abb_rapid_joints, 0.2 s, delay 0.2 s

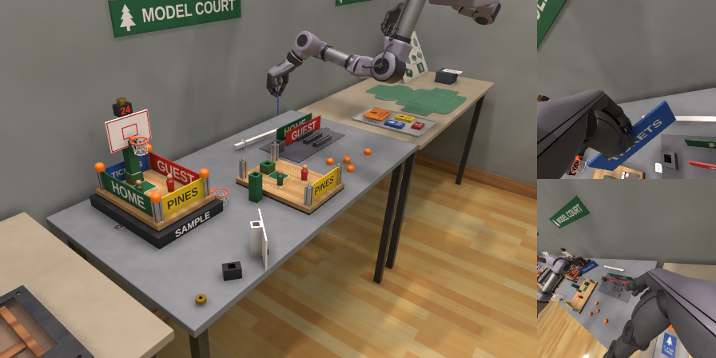R joints 1 50 128 97 -83 44, 349 -213 465, -57 67 -48, 82 39 -43, 96, tips 15 -12 123, 26 105 124, 5 106 125, -16 106 122, -40 102 103. L joints -1 17 99 -8 -71 45, 467 431 259, 1 0 -100, -77 -64 -1, 0, tips 15 -40 123, 21 -54 124, 5 -53 124, -12 -43 55, -28 -40 50. Torso joints 718. Base. Camera -612 1578 753, 61 -62 -49, -71 -70 1
T_ROB_R: MoveAbsJ [0.7,49.9,127.9,96.7,-82.6,43.9], vmax, fine, tool0;
T_ROB_R: g_MoveTo 96.0;
T_ROB_R: Set_thumb [15.1,-12.1,123.1];
T_ROB_R: Set_index [25.9,105.5,124.4];
T_ROB_R: Set_middle [5.0,106.4,125.3];
T_ROB_R: Set_ring [-16.1,106.2,121.7];
T_ROB_R: Set_little [-39.7,102.0,103.2];
T_ROB_L: MoveAbsJ [-0.6,17.4,99.1,-8.0,-70.5,45.2], vmax, fine, tool0;
T_ROB_L: g_MoveTo 0.0;
T_ROB_L: Set_thumb [14.6,-39.8,123.5];
T_ROB_L: Set_index [21.0,-53.6,124.2];
T_ROB_L: Set_middle [5.0,-52.5,124.4];
T_ROB_L: Set_ring [-11.8,-43.0,55.5];
T_ROB_L: Set_little [-27.8,-40.2,50.5];
Set_torso [718.1];
Set_base [0.0,0.0,0.0];

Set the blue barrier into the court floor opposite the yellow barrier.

T_ROB_R: MoveAbsJ [0.4,50.0,128.1,96.6,-82.2,43.9], vmax, fine, tool0;
T_ROB_R: Set_thumb [15.0,-12.0,123.1];
T_ROB_R: Set_index [25.9,105.4,124.4];
T_ROB_R: Set_ring [-16.1,106.2,121.8];
T_ROB_L: MoveAbsJ [-0.6,17.4,99.1,-8.2,-70.6,45.2], vmax, fine, tool0;
T_ROB_L: Set_thumb [16.1,-60.8,114.5];
T_ROB_L: Set_index [20.0,-41.9,118.8];
T_ROB_L: Set_middle [5.0,-40.6,117.8];
T_ROB_L: Set_ring [-11.7,-43.0,55.4];
T_ROB_L: Set_little [-27.6,-40.3,50.4];
Set_base [92.3,-47.6,12.7];
